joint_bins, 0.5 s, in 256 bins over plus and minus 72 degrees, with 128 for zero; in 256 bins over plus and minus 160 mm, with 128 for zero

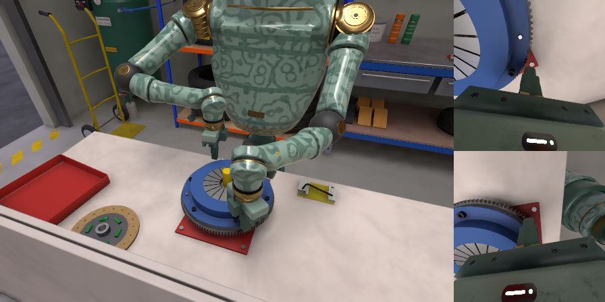R joints 63 35 -99 127 85 -102 33, 272 -111 86, 1 0 -100, -100 -8 -1, 0. L joints 48 1 -39 64 69 -123 37, 524 74 86, 1 1 -100, 64 76 1, 0. Torso joints 402. Base. Camera 926 169 642, -75 -27 -60, -33 94 -1

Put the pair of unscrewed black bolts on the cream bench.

127 120 131 124 131 123 240 60 125 118 138 126 116 124 215 60 127 128 128 128
